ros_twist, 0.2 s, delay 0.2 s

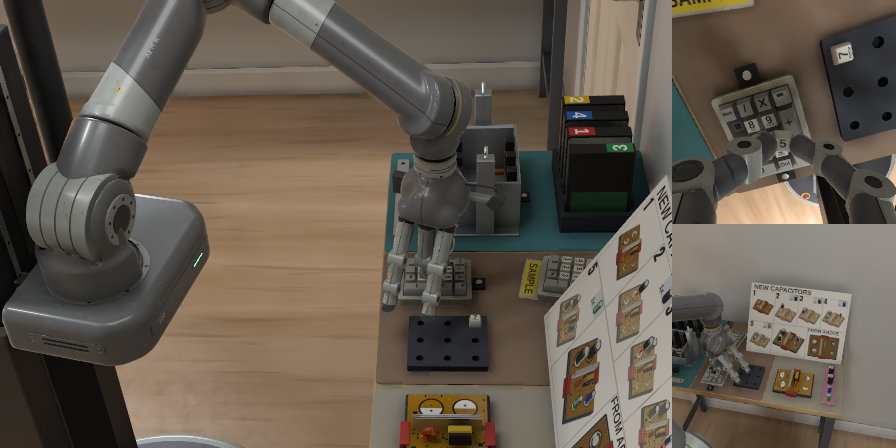R 491 234 67, 0 0 -100, -13 -99 0, 10, tips 0 -18 176, 30 115 165, 0 15 178, -30 115 165. Camera 812 -1008 1180, -28 73 -63, 95 30 -7

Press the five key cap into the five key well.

twist: {linear: {x: -0.008, y: 0.025, z: -0.039}, angular: {x: 0.00, y: 0.00, z: 0.32}}
gripper: {position: 0.000}
thumb: {thumb_x: 0.000, thumb_y: 0.000, thumb_z: 0.000}
index: {index_x: 0.000, index_y: 0.000, index_z: 0.000}
middle: {middle_x: 0.000, middle_y: 0.000, middle_z: 0.000}
ring: {ring_x: 0.000, ring_y: 0.000, ring_z: 0.000}
